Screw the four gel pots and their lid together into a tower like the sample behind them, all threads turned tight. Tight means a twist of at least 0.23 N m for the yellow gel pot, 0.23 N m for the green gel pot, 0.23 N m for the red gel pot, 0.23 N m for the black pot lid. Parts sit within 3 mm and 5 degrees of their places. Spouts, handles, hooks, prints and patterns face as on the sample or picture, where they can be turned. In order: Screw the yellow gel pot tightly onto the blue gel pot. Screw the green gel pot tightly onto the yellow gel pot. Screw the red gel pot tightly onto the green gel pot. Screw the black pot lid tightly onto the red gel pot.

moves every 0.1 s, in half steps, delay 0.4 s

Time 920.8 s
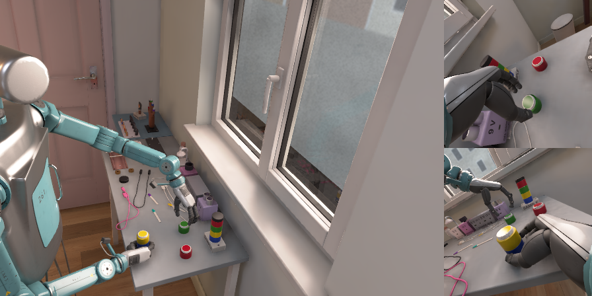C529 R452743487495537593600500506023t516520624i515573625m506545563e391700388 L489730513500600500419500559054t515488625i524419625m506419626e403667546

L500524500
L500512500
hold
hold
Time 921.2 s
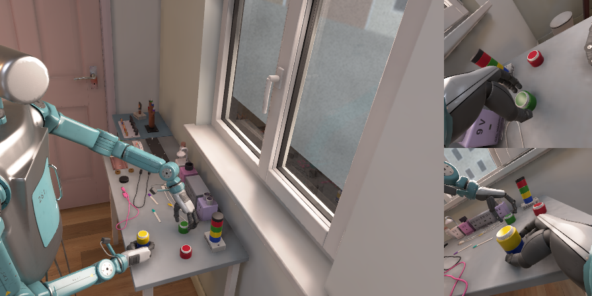C529 R452744487495537593600500506023t516520624i515573625m506545563e390700389 L489738512500600500419500559054t515488625i524419625m506419626e404670543

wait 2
L500502500t500495500i500505500m500506500
L500504500
Lt500495500i500505500m500506500
Lt500496500i500505500m500506500
Lt500496500i500505500m500506500
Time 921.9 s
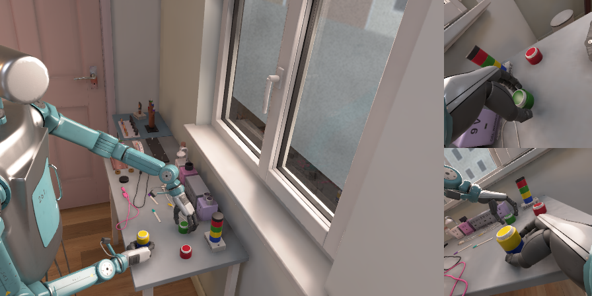C529 R452744487495537593600500506023t516520624i515573625m506545563e390700389 L489741513500600500419500558053t515488625i524419625m506419626e404671541

Lt499500500i500505500m500501500
Li500505500m500500499
L502496501t500494499i500502499m500504498
L500482500500492500500t501484497i499505498m500509497
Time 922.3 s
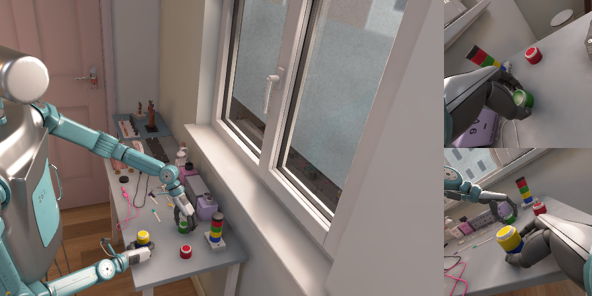C529 R452744487495537593600500506023t516520624i515573625m506545563e390700389 L489741513500600500419500558042t515483625i524426626m506426626e404671541

L500464500500480500500t502480496i499507498m500510497
L494446494500462500500e473500529
L487432491500444500500t502481496i499508498m499510497e465508524
L470434480500434500500t502479495i499509498m499511497e460520515
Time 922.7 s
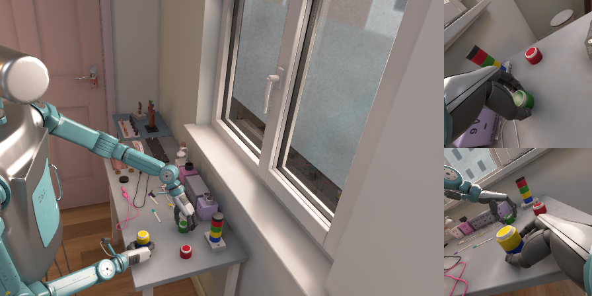C529 R452744487495537593600500506023t516520624i515573625m506545563e390700389 L489740513500600500418500558040t515483625i524429625m506428625e404671541

L453444468500428500500t502477495i499511498m499513497
L439464457500426500500t502476494m500513496
L435478452501426498500t501476494
L430492449500428500500
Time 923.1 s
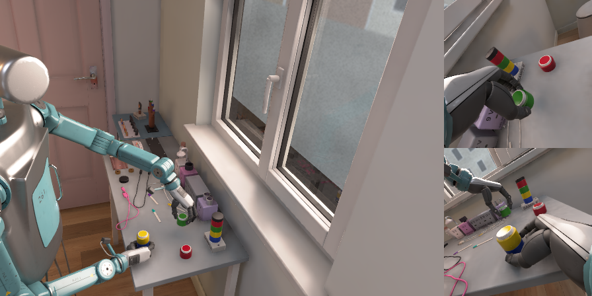C529 R452744487495537593600500506023t516520624i515573625m506545563e391700388 L487728511500600500405500530038t516481624i524429625m506428625e399671546

L427498450500428500500
L427502450500428500500
L431504450500432500500e496540421
L438506454501444503500e498530431
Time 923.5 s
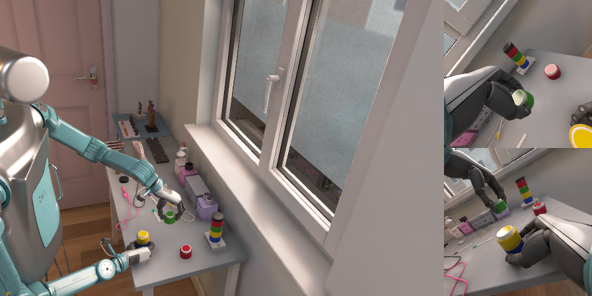C529 R452744487495537593600500506023t516520624i515573625m506545563e391700388 L474722503500600500402500478037t516481624i524429625m506429626e392679543

L448508461501458503500e497522442
L464512474501476503500
L479516484
L492512494
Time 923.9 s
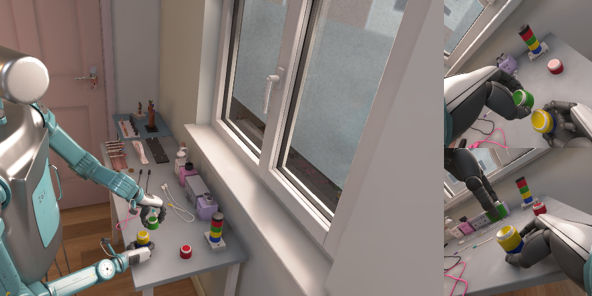C529 R452744487495537593600500506023t516520624i515573625m506545563e391700388 L461721494501600500422501438037t516481624i524429625m506429626e389689529

hold
hold
hold
hold
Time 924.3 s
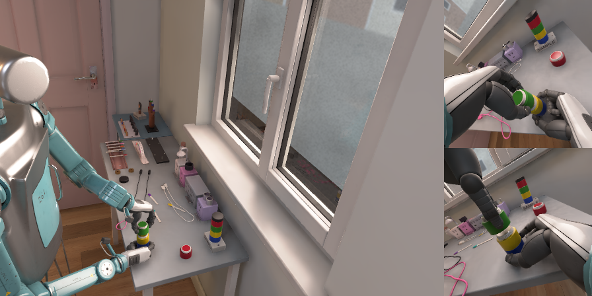C529 R452744487495537593600500506023t516520624i515573625m506545563e391700388 L452724488500600500436500423037t516481624i524429625m506429626e387692521

L501502498
L503506499
L503510499
L502512501
L500512500
L500512500
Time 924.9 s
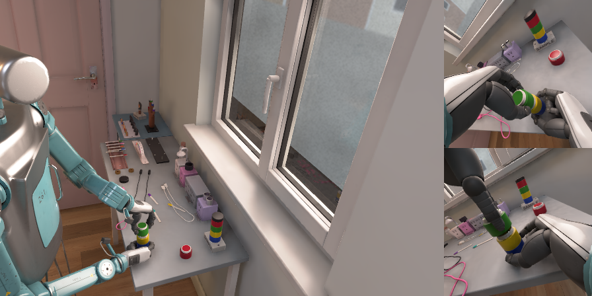C529 R452744487495537593600500506023t516520624i515573625m506545563e391700388 L452724488500600500435500424037t516481624i524429625m506429626e387692521

L500510500
L500506500
R500500500 L500500500
hold
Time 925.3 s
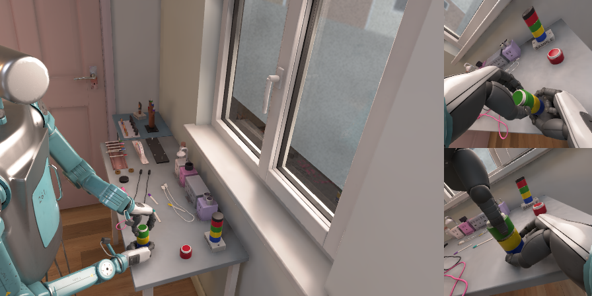C529 R452744487495537593600500506023t516520624i515573625m506545563e391700388 L453727488500600500436500424037t516481624i524429625m506428626e386693520

hold
hold
hold
hold
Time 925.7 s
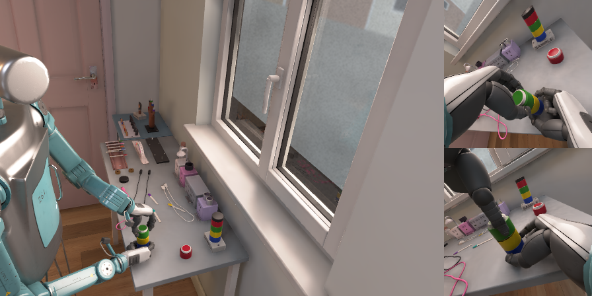C529 R452744487495537593600500506023t516520624i515573625m506545563e391700388 L453727488500600500435500424037t516481624i524429625m506429625e386693520

L500500500500510500500
L500500500500524500500
L500500500500544500500
L500500500500562500500
L500502500500584500500e482466590
L498502499499602502500
L498502499499612502500
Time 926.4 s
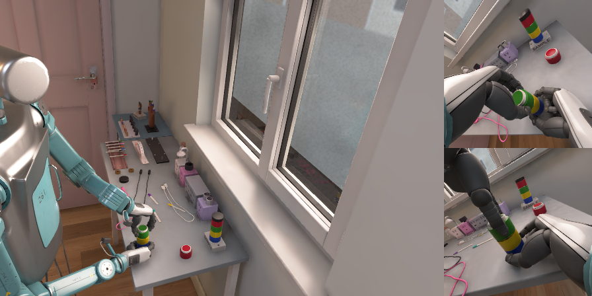C529 R452743487495537593600500506023t516520624i515573625m506545563e391700388 L453727488500600500432500427037t516481624i524429625m506429625e385692522

L498502499497614501500
L496502500497616501500e518418582
L496502500499614502500
L499502502499602502500e550420542
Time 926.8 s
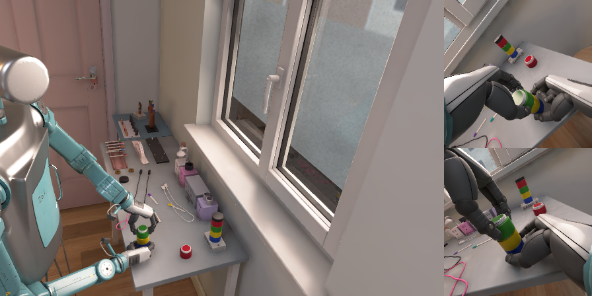C529 R452743487495537593600500506023t515520624i515573625m506545563e391700388 L453727488500600501405501469037t516481624i524429625m506429625e382686539

L498502504497592501500
L500504504499588502500
L501502503501588503500
L501502503501592503500
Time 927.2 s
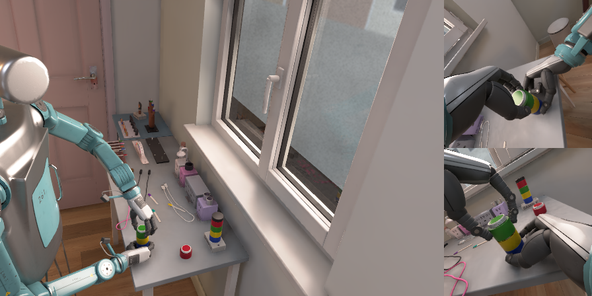C529 R452743487495537593600500506024t515520624i515573625m506545563e391700388 L452727487500600501419500558037t516481624i524429625m506428625e386670556

L501502503499600502500
L499502502500608500500
L499502502500614500500
L501502503502616501500
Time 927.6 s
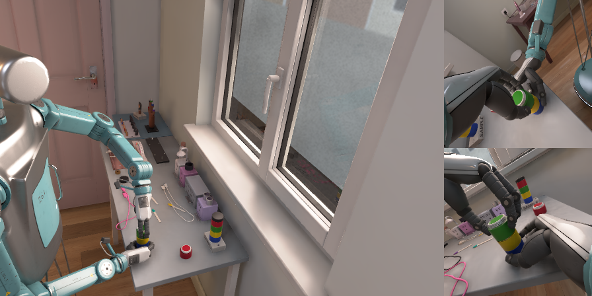C529 R452743487495537593600500506024t515520624i515573625m506545563e391700388 L452727488500600501470499596037t516481624i524429625m506428625e396660557

L502502501502616501500e575484410
L502502501502614501500e566474413
L502502501503614499500
L502502501503614499500
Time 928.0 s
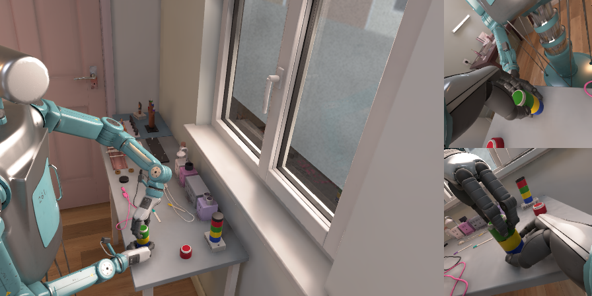C529 R452743487495537593600500506024t515520624i515573625m506545563e391700388 L452727488501600499544500590037t516481624i524429625m506428625e409660546

L502502501503614499500e531482437
L502502501503612499500
L502502501500592500500
L502502501500568500500
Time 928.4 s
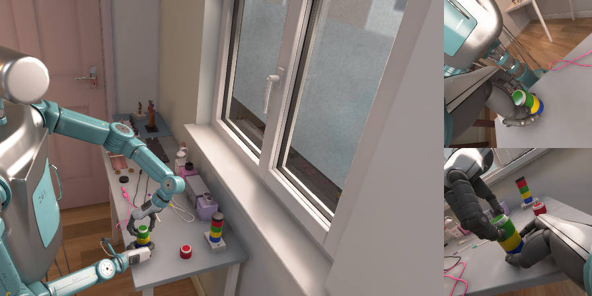C529 R452743487495537593600500506024t515520624i515573625m506545563e391700388 L452728488500600499596500528037t516481624i524429625m506428625e423656528

L500502500500538500500
hold
hold
L500502500500494500500t500481496i499509498m500511496
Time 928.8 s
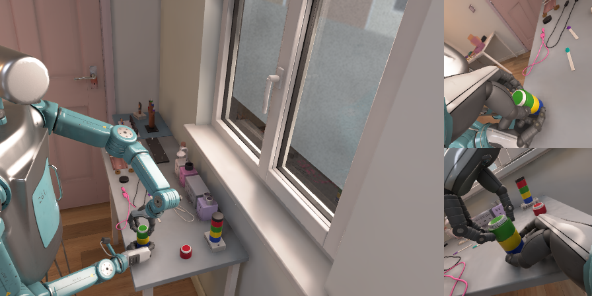C529 R452743487495537593600500506024t515520624i515573625m506545563e391700388 L452728488500600500588500453037t516481624i524429625m506428625e427653518

L500502500500490500500t500493499i499503499m500504499
L500502500500490500500t500501500i500499500m500499500
L500502500500490500500t501501500m500499500
L500502500500472500500t501501500i500498500m500498500
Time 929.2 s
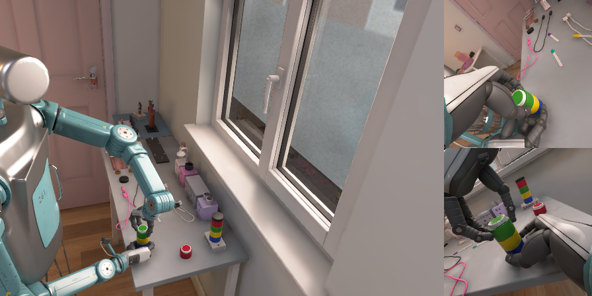C529 R452743487495537593600500506024t515520624i515573625m506545563e391700388 L452728488500600500579500439037t516481624i524429625m506428625e428652518

L500500500500448500500t501502500i500498500m500498500e495504509
L500500500500424500500t501505500i500494500m500494500
L500500500501406498500t500505500i500493500m500494500
L500502500501396498500t500502500i500495500m500496500
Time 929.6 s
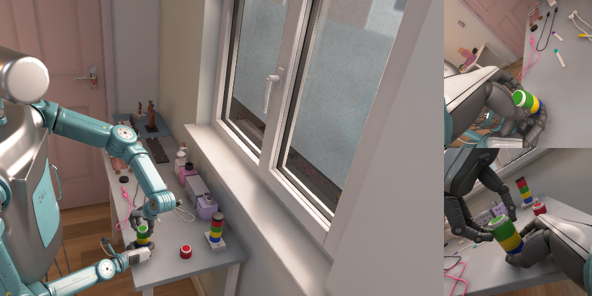C529 R452743487495537593600500506024t515520624i515573625m506545563e391700388 L452728488500600500583500444041t515483624i524428625m506427626e428653518

L500500500498396499500e472512562
L500500500498396499500
L500500500500396500500
L500500500500396500500e444512579
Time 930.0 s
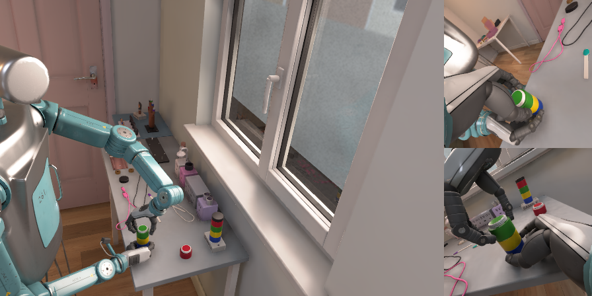C529 R452743487495537593600500506024t515520624i515573625m506545563e391700388 L452728488500600500600500492049t516487624i524423625m506422626e426655522

L500500500498394499500
L498500499498394499500
L498500499498396499500e432500568
L498500499498402499500
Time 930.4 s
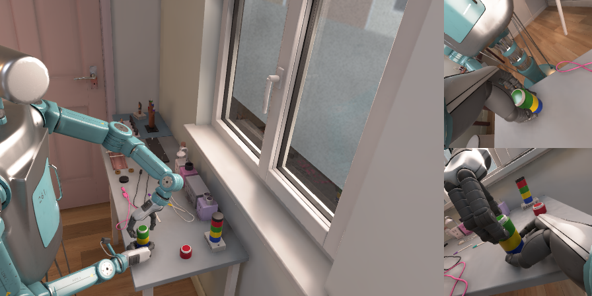C529 R452743487495537593600500506024t515520624i515573625m506545563e391700388 L453728488500600501578499563051t516487624i524421625m506420626e418658536

L497500501500406500500
L498500499500408500500e443516531
L498500495497408501500e429552510
L499500497498404499500e426572490
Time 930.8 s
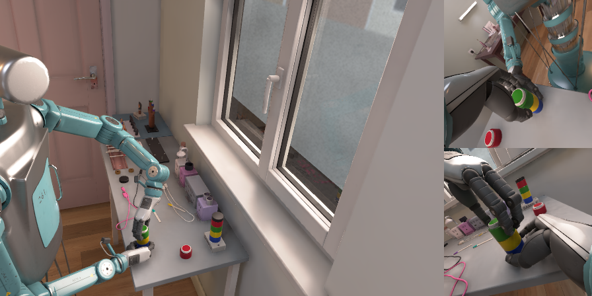C529 R452743487495537593600500506024t515520624i515573625m506545563e391700388 L453728488500600501512499599051t516487624i524421625m506420626e404659551

L501500503500400500500
L502500501501398498500
L503500499501396498500
L503500499501394498500
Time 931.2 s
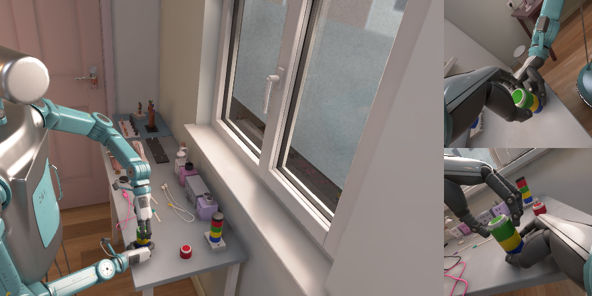C529 R452743487495537593600500506024t515520624i515573625m506545563e391700388 L452728488500600501448499585051t516487624i524421625m506420626e392663558

L502500501501394498500
L502502501500394500500
L500502500502392501500
L498502499502402501500e524538395
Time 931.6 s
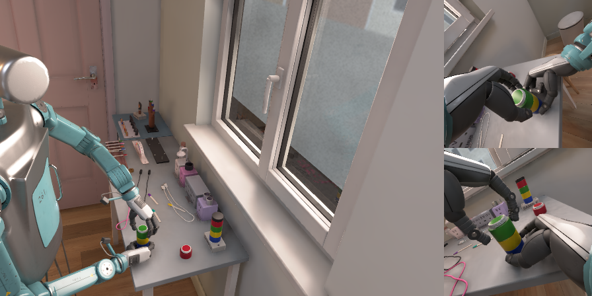C529 R452743487495537593600500506024t515520624i515573625m506545563e391700388 L452728488500600500404500529051t516487624i524421625m506420626e381678551

L497500496502422501500
L499500497504448502500
L499502497504476502500
L500502500502494501500
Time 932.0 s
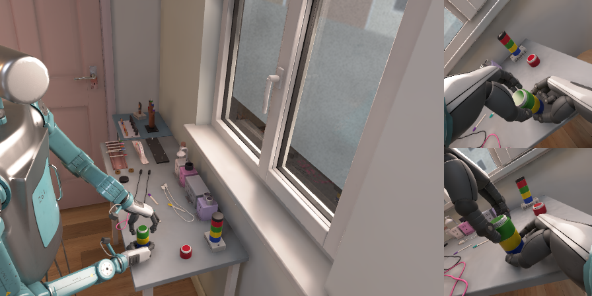C529 R452743487495537593600500506024t515520624i515573625m506545563e391700388 L453728488501600499411500454051t516487624i524421625m506420626e381691531

L500500500
hold
L500500500500502500500t499494500i500505500m500505500
L499500497500506500500
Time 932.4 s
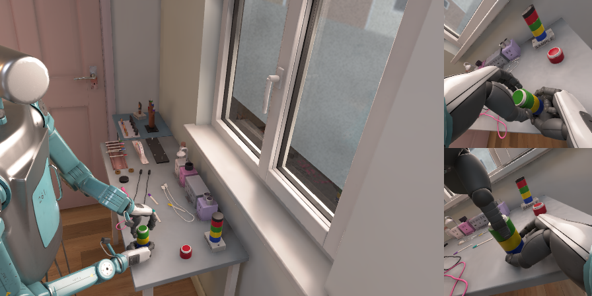C529 R452743487495537593600500506024t515520624i515573625m506545563e391700388 L452728488500600500436500423051t516487624i524421625m506420626e384694518

L499500497500508500500t500494500i500505500m500505500
L501500498500508500500t500495500i500505500m500506500
L500500500500516500500t500499500i500505500m500506500
L500500500500540500500i499500500m500501500
L500502500499568502500t501488498i499504499m500505498e485480576
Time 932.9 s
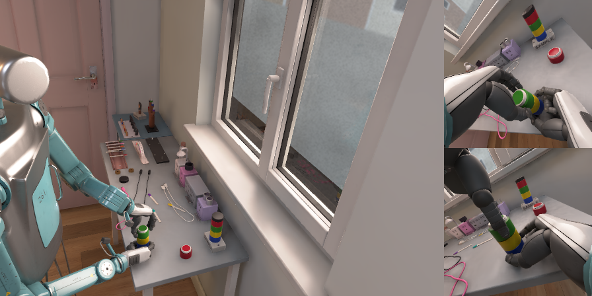C529 R452743487495537593600500506024t515520624i515573625m506545563e391700388 L452728488500600500435501424044t515483624i524424625m506424626e384694518

L497502501499590502500t502474494i499510498m500510496
L497502501500604500500t503465489i499516496m499516494
L498502499500608500500t502467489e492438604
L500502500499610502500t502467489i498518496m499518494
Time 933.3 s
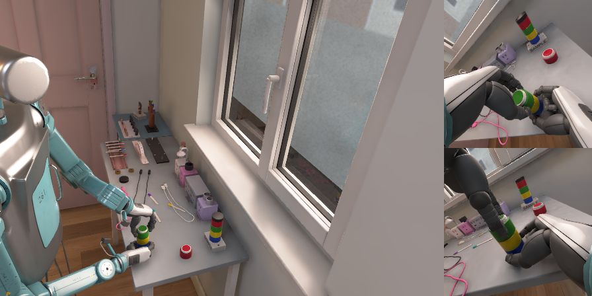C529 R452743487495537593600500506024t515520624i515573625m506545563e391700388 L453728488501600500424501435040t515482625i524427626m506427626e383693523

L499502502499610502500m500518494
L499502502497606501500
L499502502497598501500e546426545
L499502502499592502500
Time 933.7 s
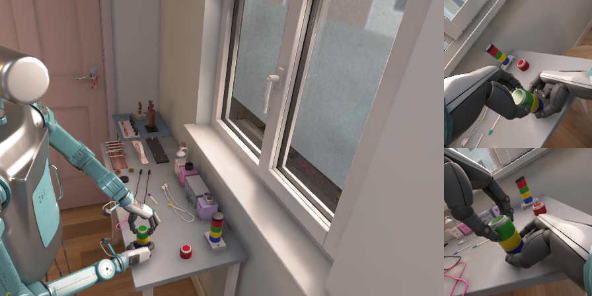C529 R452743487495537593600500506024t515520624i515573625m506545563e391700388 L452728488500600501400500500036t516479624i524427625m506427625e380684543

L500502504501590503500
L501502503499590502500
L501502503499596502500
L500502500499604502500
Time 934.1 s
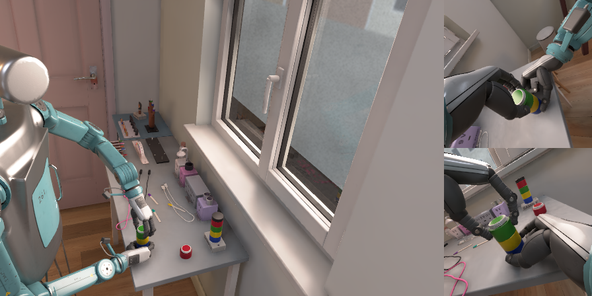C529 R452743487495537593600500506024t515520624i515573625m506545563e391700388 L452728488501600501428500569036t515479624i524428625m506427625e386669557

L500502500500608500500
L500502500502610501500
L500502500502608501500
L500502500502602501500
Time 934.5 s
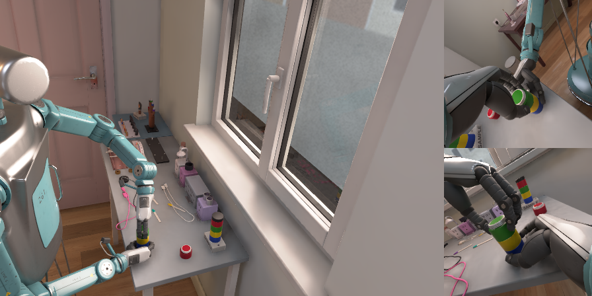C529 R452743487495537593600500506024t515520624i515573625m506545563e391700388 L452728488500600500485500599036t515479624i525428625m506427625e398662555

L500502500500588500500e552484432
L500502500500572500500e542478446
L500502500502562501500
L500502500503558499500
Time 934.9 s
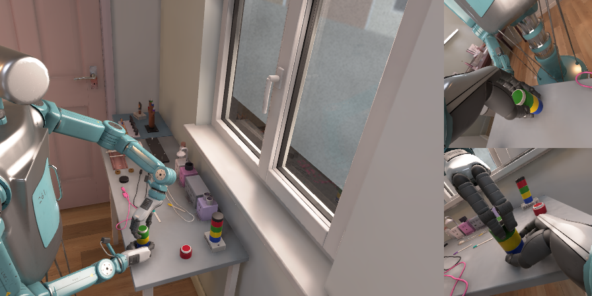C529 R452743487495537593600500506024t515520624i515573625m506545563e391700388 L452728488500600500559500581036t515479624i524428626m506427625e412661541

L500502500501556498500
L502502501500556500500
L502502501500558500500
L500502500500558500500e515488472
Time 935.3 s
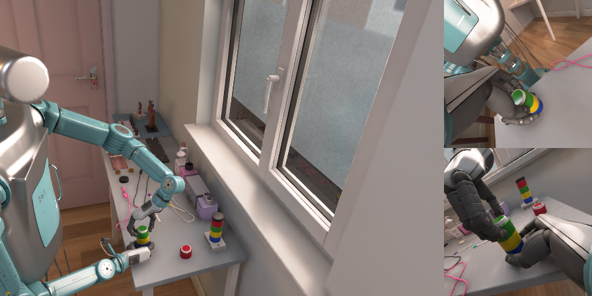C529 R452743487495537593600500506024t515520624i515573625m506545563e390700388 L452728488500600499591500542036t515479624i524428626m506427625e421658529

L500502500500558500500
L502502501500558500500
L500502500500558500500
L500502500501556498500
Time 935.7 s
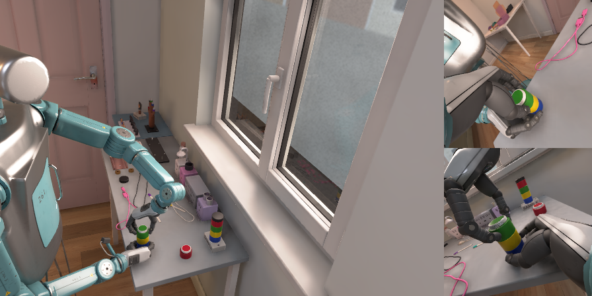C529 R452743487495537593600500506024t516520624i515573625m506545563e390700388 L452728488500600500600500496036t515479624i524428626m506428625e425656522

Ri503475493 L500504500501542498500t498466489i498518495m500515495
R500500500500500500500 L500500500500490500500
Lt492466488
hold
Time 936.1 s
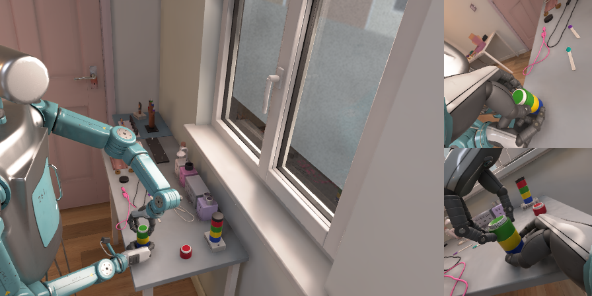C529 R452743487495537593600500505024t516520624i515573625m506545563e390700389 L452728488500600500590500456036t519479624i524428626m506429625e427654518

L500500500500500500500
hold
L500500500500500500500t496476493i499512497m501510496
L500500500500496500500t498493499i500504499m500503499
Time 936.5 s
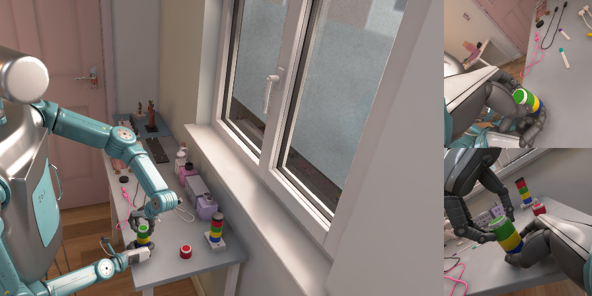C529 R452743487496538593600500504024t517520624i514572625m506545563e389700389 L452728488500600500587500451036t521480625i524428625m505430625e427654518

L500500500500494500500t500501500i500499500m500499500
L500500500500494500500t500501500i500498500
L500496500500494500500t500501500i500498500m500498500
L500484500500484500500t500501500i500498500m500498500
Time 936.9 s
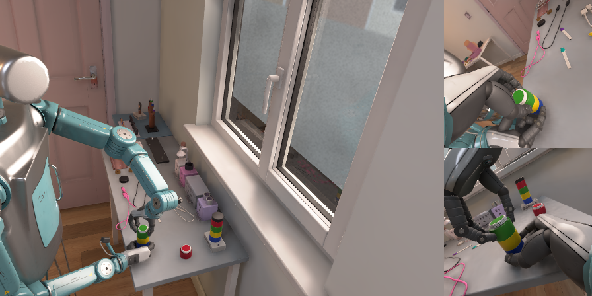C529 R452743487496538593600500504024t517520624i514572625m506545563e389700389 L452728488500600500588500453036t519480624i524428625m506429625e427654518

L503470499500470500500t499505500i500494500m500494500
L512464499500450500500t497507500i500493500m501491500
L522464498500434500500t497505500m501493500
L532472494500426500500t497502500e502490510
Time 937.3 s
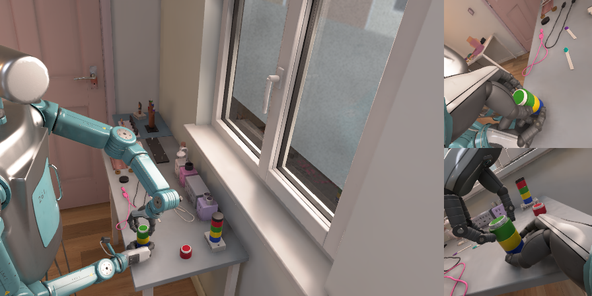C529 R452743487496537593600500505024t516520624i514573625m506545563e390700389 L452727488499600500591500458041t520483625i524426625m505427625e427654518

L540480492500422500500e503490504
L546486490500422500500
L546492490500422500500t499499500
Rt500527492 L546498490500422500500
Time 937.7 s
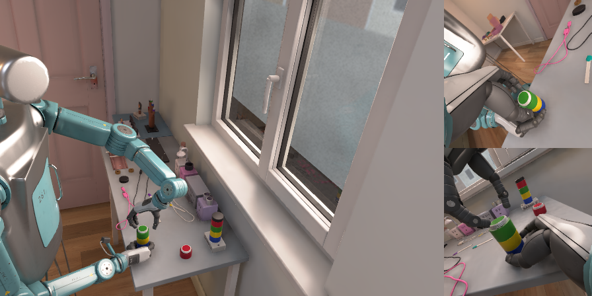C529 R452743487495537593600500505024t515520624i514573625m506545563e390700389 L455721488500600500599500489054t517488625i524419625m506419625e426653521

L547498493501422498500
L548500494501422498500
L548500491499422497500e489502528
L548500491498420499500
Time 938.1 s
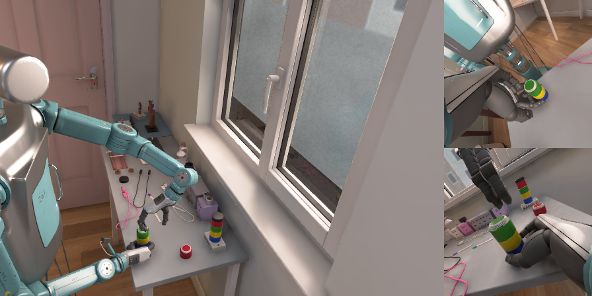C529 R452743487495537593600500505024t515520624i514573625m506545563e390700389 L464718486499600500590501545055t516488625i524419625m506419625e427652521

L548500491500420500500
L546504490500422500500
L548506491501422498500
L546510490501422498500
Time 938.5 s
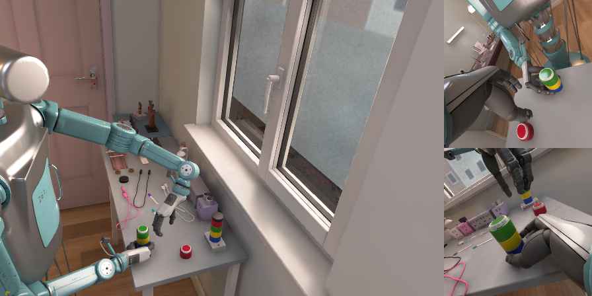C529 R452743487495537593600500505024t514520624i514573625m506545563e390700389 L475717484500600500545500590054t515488625i524419625m506419625e425653525

L543514491499422497500e487502525
L539522491499422497500
L532528494500424500500
L521536495500434500500
